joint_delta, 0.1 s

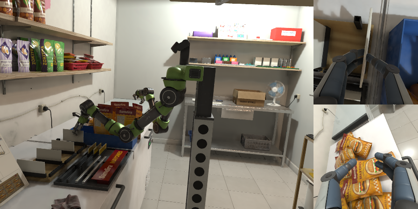R joints 50 20 127 12 -70 131, 451 -682 1104, 25 -74 -63, -90 6 -42, 42, tips 0 -30 146, 12 29 147, -12 29 147. L joints -14 40 80 28 -86 103, 749 23 952, 42 9 -90, 5 -100 -8, 0, tips 0 7 144, 12 -8 146, -12 -8 146. Torso joints 548. Base. Camera 14 1624 1477, 11 -98 -17, -99 -12 6

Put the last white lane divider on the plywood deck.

R500500500500500500501t500500500i500500500m500500500 L503525481510460525500t500481490i500517492m500516493 B500500500
